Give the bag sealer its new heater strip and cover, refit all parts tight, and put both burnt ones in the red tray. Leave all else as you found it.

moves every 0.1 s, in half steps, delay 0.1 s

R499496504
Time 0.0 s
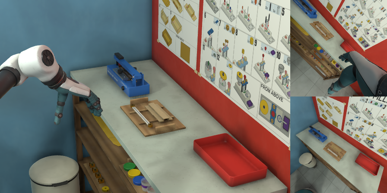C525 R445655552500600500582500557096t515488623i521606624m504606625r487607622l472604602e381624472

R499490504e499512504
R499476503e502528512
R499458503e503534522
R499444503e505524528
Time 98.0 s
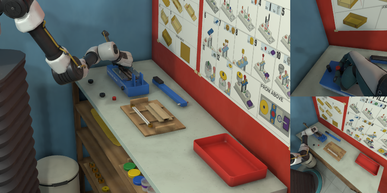C525 R466701776473571565592499540003t519533607i518558608m506545563r490543556l479542551e422664662

hold
Rt501522486i505479486m500500499
Rt500518489i503482489
Rt500515491i503485491
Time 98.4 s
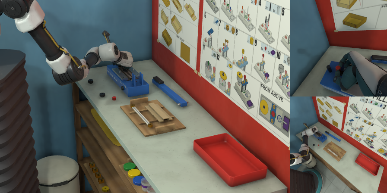C525 R466701776472570566592499540003t519533607i518558608m506545563r490543556l479542551e422664662

Rt500513492i503486492
Rt500512494i502487493
Rt500511494i502488493
Rt500510495i501489494
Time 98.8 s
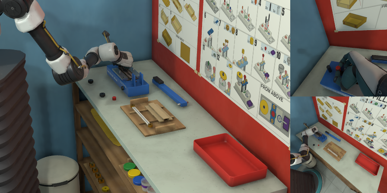C525 R466701776472570566592499540003t517533607i521558609m506545562r490543556l479542551e422664662

R494504500t501509495i499490494
R493492498
R487482492503500501500
R477474482500498500500
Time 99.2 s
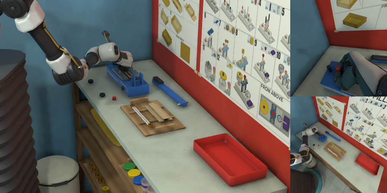C525 R465700776472570566592500540003t517533607i518558608m506545562r490543556l478542551e422664661

R462472466498494494500t501506497i502493497
R447482448493490492500t500504498i501495498
R432490432490488489500m500500501r500500501
R420494423488486489500i500494497
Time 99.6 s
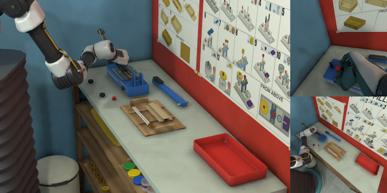C525 R458697769472573563590498543004t517533607i519559609m506545562r490543556l478542551e421667650

R421496425490486489500t501506497i501493496
R428502433490486489500t501507496r499501500
R440514446491486490500i502492496
R455532460491488490500t501508495i502491495r500500499
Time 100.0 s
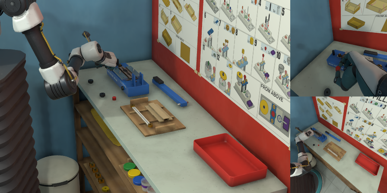C525 R445697756473579555586494551004t517533607i518558609m506545563r490543557l478542551e415670637

R465552469491488490500t500506497i501494497m500500499r500500499
R474568477491488490500t500504498i500495498m501500500
R477568482491490492500m500500501r500500501
R486560488492492494500i501495497l501499501
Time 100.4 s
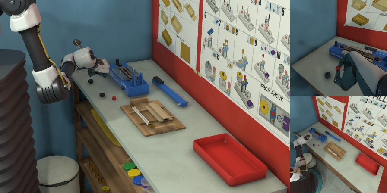C525 R438707750474584548581492558004t517533607i518559609m507545563r490543556l478542551e409671634

R489544493496496495500m500500502
R494536496
R495526497
hold
